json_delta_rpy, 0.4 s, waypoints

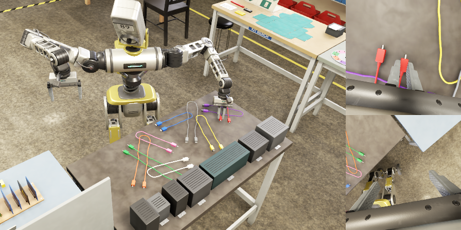R 321 -338 337, 0 0 -100, 0 -100 0, 110. L 198 500 18, 30 -7 -95, -24 -97 0, 15. Base. Camera 1575 -192 1289, -73 21 -65, 21 97 8

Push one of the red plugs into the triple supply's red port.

{"right": {"position": {"x": -0.6, "y": -0.2, "z": 0.1}}, "left": {"position": {"x": 9.8, "y": 19.6, "z": 63.1}, "rotation": {"roll": -0.1, "pitch": -0.4, "yaw": 13.1}, "grip": 0.00}}
